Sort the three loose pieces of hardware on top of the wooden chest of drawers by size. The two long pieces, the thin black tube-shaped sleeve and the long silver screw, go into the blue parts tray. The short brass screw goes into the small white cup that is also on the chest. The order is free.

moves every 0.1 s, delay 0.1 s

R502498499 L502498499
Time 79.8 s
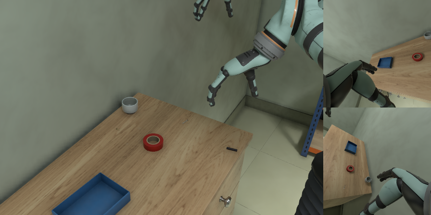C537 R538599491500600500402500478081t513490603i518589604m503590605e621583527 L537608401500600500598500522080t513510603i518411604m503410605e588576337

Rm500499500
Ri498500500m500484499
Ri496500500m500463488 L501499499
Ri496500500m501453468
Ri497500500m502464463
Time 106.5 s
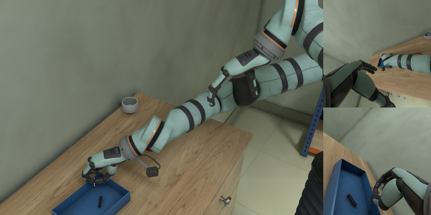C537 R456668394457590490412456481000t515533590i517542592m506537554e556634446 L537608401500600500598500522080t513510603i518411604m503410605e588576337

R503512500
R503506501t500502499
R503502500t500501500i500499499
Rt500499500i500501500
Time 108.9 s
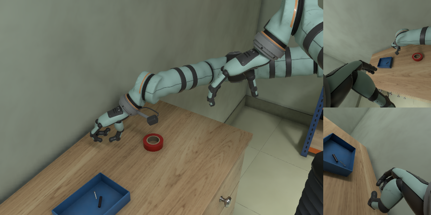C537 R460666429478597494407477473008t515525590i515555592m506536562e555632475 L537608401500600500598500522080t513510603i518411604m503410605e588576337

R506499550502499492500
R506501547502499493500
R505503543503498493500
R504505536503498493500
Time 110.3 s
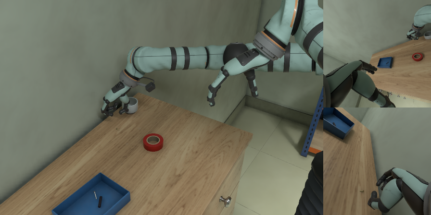C537 R463671466500600500406500467008t515525590i515555592m506536562e557629484 L537608401500600500598500522080t513510603i518411604m503410605e589576337

hold
R502497498
hold
hold
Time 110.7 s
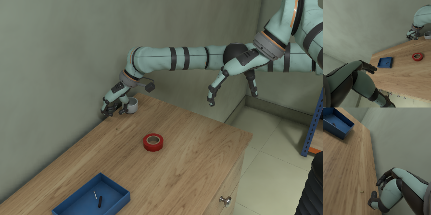C537 R463670465500600500406500467008t515525590i515555592m506536562e557629484 L537608401500600500598500522080t513510603i518411604m503410605e588576337

hold
R503504498500498500500
R503510496500496500500
R503514496500495500500
R503517495500495500500
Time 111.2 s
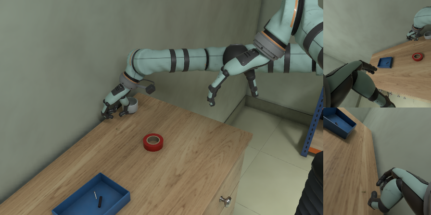C537 R463673465500600500407500464008t515525590i515555592m506536562e557630483 L537608401500600500598500522080t513510603i518411604m503410605e588576337

R503517496500494500500
R503515497500494500500
R503511498500494500500
R503507498500495500500
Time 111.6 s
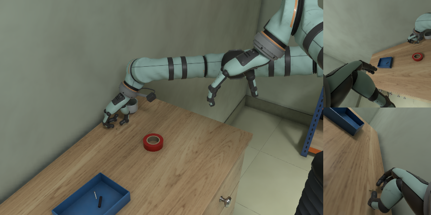C537 R463681463500600500410500456008t515525590i515555592m506536562e556632478 L537608401500600500598500522080t513510603i518411604m503410605e588576337

R504504498500497500500
R504501498
hold
R504499500
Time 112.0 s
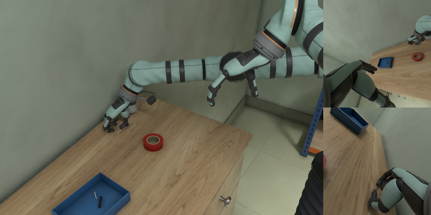C537 R463684463500600499412500452008t515525590i515554591m506536562e554630471 L537608401500600500598500522080t513510603i518411604m503410605e589576337

hold
Ri499500501
Rt500503500i500498501
Rt500505500i500496500
Rt500504500i501495500
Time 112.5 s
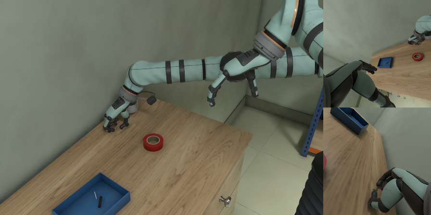C537 R463684463500600499412500452007t515526590i515554591m506536562e554629471 L537608401500600500598500522080t513510603i518411604m503410605e588576337

hold
R504498499i500496501
Rt500501500i500496501
Rt500502500i500496500
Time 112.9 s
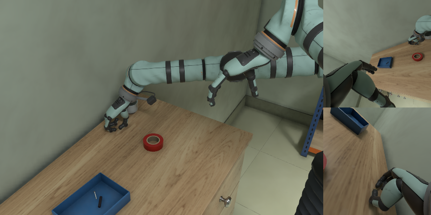C537 R463684463500600499412500452001t515529590i515549591m506536562e554629471 L537608401500600500598500522080t513510603i518411604m503410605e588576337

Rt500503500i501496500
R504498500t500504500i501496500
Rt500504500
Rt500504500i500498500
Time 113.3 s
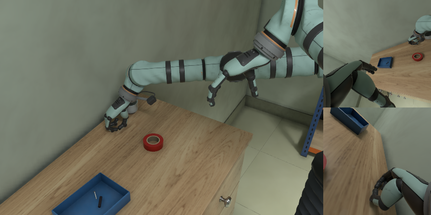C537 R463684463500600500412500452000t515532590i516544591m506536562e554630471 L537608401500600500598500522080t513510603i518411604m503410605e588576337

Rt500500499i499500500
Rt500501498i500497498m500500499
Rt500502498m500500497
Ri501496498
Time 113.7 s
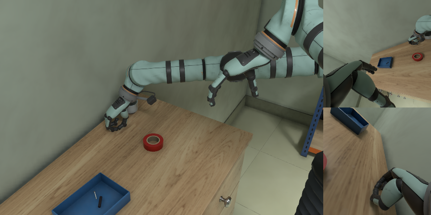C537 R463684463500600500412500452000t515533590i516543591m506536562e555630472 L537608401500600500598500522080t513510603i518411604m503410605e588576337

Rm500500497
Rm500500497
hold
Rm500500497
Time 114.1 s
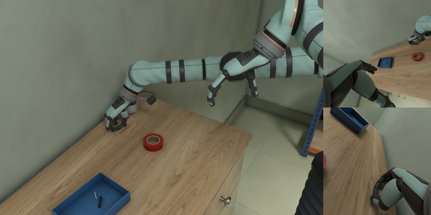C537 R463684463500600500412500452000t515533590i516543591m506536558e555630472 L537608401500600500598500522080t513510603i518411604m503410605e588576337

R504497499
R504494499
R504491499m500501499
R504489499
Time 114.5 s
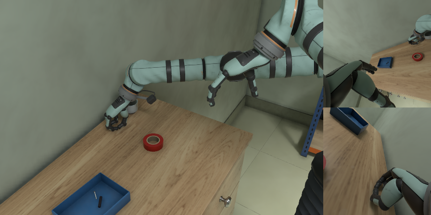C537 R463683463500600500412500452000t515533590i516543591m506536555e555630473 L537608401500600500598500522080t513510603i518411604m503410605e589576337

R504487499
R504485499500502500500
R504483499500504500500
R504478503500505501500
